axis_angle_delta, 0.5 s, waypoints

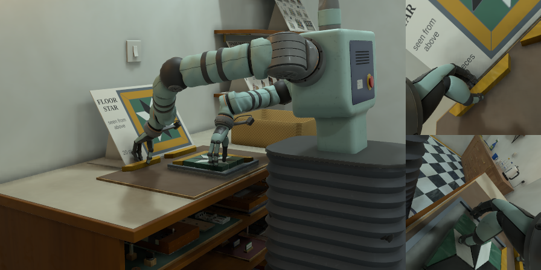R 365 49 52, 0 0 -100, -2 100 0, 51, tips 12 7 105, 20 71 106, 6 71 105. L 634 109 30, 0 0 -100, -100 1 0, 20, tips 13 -23 104, 20 -56 106, 5 -56 105. Base. Camera -441 1390 423, 54 -83 -18, -84 -54 0

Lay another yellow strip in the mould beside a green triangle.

right position: 1.7 -1.0 0.8; rotation: -0.06 -0.02 -1.00 5.7; gripper: 5.2; thumb: 0.0 0.0 0.0; index: 0.0 0.0 0.0; middle: 0.0 0.0 0.0
left position: -0.1 -0.1 3.2; gripper: 0.6; thumb: 0.1 -1.7 -0.5; index: -0.1 0.9 -0.2; middle: 0.0 0.7 -0.2
base: 0.0 -0.1 0.0
